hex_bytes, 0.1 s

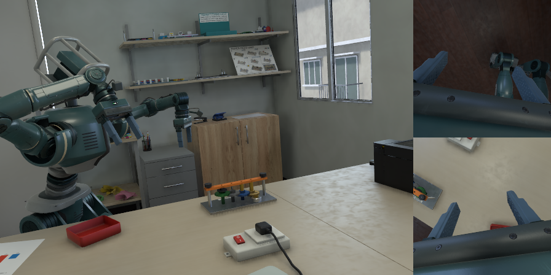R -250 160 1079, 44 86 -26, -51 0 -86, 80. L -132 306 1727, 0 100 0, -29 0 -96, 110. Base. Camera 1233, -2 17 99, 100 10 0

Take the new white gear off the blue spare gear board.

7E09048697BE7D0876A1C800800800800800800000800800800
